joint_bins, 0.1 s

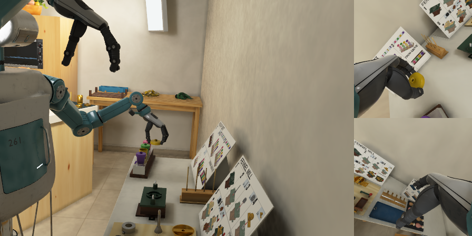R joints 122 32 -60 90 82 -115 54, 438 -177 611, 0 0 -100, 100 0 0, 96, tips 15 -12 123, 21 106 124, 4 106 125. L joints -6 48 47 96 56 -84 -16, 348 618 208, 1 0 -100, -99 -17 -1, 43, tips 15 -18 124, 21 -77 125, 3 -76 125. Torso joints 429. Base. Camera 804 -838 662, -23 95 -21, 96 25 7

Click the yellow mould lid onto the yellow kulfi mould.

128 128 128 128 128 128 128 255 128 128 128 128 128 128 128 128 128 124 126 138 122 125 130 125 76 128 128 128 128 128 128 128 128 128 128 128 128 128
